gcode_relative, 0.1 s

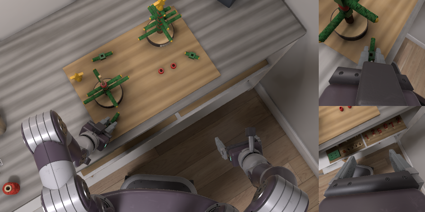R 332 -228 970, 56 21 -80, 35 -94 0, 94. L 371 192 863, 59 -36 -72, -51 -86 0, 21. Base. Camera 148 8 2163, 22 1 -97, 7 -100 1

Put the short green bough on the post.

T2 G91 G1 X-11.1 Y16.1 Z7.2 A0.0 B0.0 C0.0 S0.0
